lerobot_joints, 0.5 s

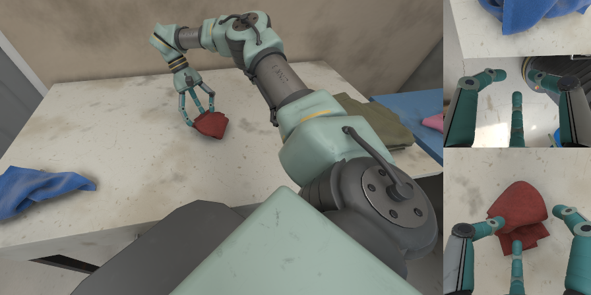R joints 100 32 -118 56 -118 139 107, 506 -347 838, -54 -9 -84, 63 61 -47, 69, tips 0 -30 146, 58 34 147, -26 15 146. L joints 108 58 -102 98 -99 99 -82, 491 297 898, 0 -26 -97, -1 -97 26, 39, tips 0 28 146, 24 -14 147, -24 -14 146. Torso joints 229. Base. Head -42 50. Camera 83 -51 1260, 47 -43 -77, -67 -74 0
{"right_j1.pos": 99.8, "right_j2.pos": 32.3, "right_j3.pos": -117.8, "right_j4.pos": 56.1, "right_j5.pos": -118.3, "right_j6.pos": 139.4, "right_j7.pos": 106.7, "right_grip.pos": 49, "right_thumb_x.pos": 0.0, "right_thumb_y.pos": -30.3, "right_thumb_z.pos": 146.4, "right_index_x.pos": 57.9, "right_index_y.pos": 33.8, "right_index_z.pos": 147.1, "right_middle_x.pos": -26.2, "right_middle_y.pos": 15.2, "right_middle_z.pos": 146.2, "left_j1.pos": 107.8, "left_j2.pos": 57.6, "left_j3.pos": -102.2, "left_j4.pos": 97.7, "left_j5.pos": -99.2, "left_j6.pos": 98.8, "left_j7.pos": -82.3, "left_grip.pos": 28, "left_thumb_x.pos": 0.0, "left_thumb_y.pos": 27.9, "left_thumb_z.pos": 146.4, "left_index_x.pos": 24.1, "left_index_y.pos": -13.9, "left_index_z.pos": 146.8, "left_middle_x.pos": -23.7, "left_middle_y.pos": -13.7, "left_middle_z.pos": 146.4, "t1.pos": 228.9, "forward.pos": 0.0, "left.pos": 0.0, "turn_left.pos": 0.0, "pan.pos": -41.9, "tilt.pos": 50.0}

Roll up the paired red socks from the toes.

{"right_j1.pos": 102.4, "right_j2.pos": 46.3, "right_j3.pos": -104.3, "right_j4.pos": 80.3, "right_j5.pos": -120.1, "right_j6.pos": 128.3, "right_j7.pos": 125.7, "right_grip.pos": 49, "right_thumb_x.pos": 0.0, "right_thumb_y.pos": -30.4, "right_thumb_z.pos": 146.3, "right_index_x.pos": 58.2, "right_index_y.pos": 34.0, "right_index_z.pos": 147.0, "right_middle_x.pos": -26.2, "right_middle_y.pos": 15.4, "right_middle_z.pos": 146.1, "left_j1.pos": 107.8, "left_j2.pos": 57.5, "left_j3.pos": -102.2, "left_j4.pos": 97.6, "left_j5.pos": -99.2, "left_j6.pos": 98.8, "left_j7.pos": -82.3, "left_grip.pos": 28, "left_thumb_x.pos": 0.0, "left_thumb_y.pos": 27.5, "left_thumb_z.pos": 146.6, "left_index_x.pos": 24.5, "left_index_y.pos": -14.5, "left_index_z.pos": 146.6, "left_middle_x.pos": -23.8, "left_middle_y.pos": -13.6, "left_middle_z.pos": 146.3, "t1.pos": 228.9, "forward.pos": 0.0, "left.pos": 0.1, "turn_left.pos": 0.0, "pan.pos": -41.9, "tilt.pos": 50.0}
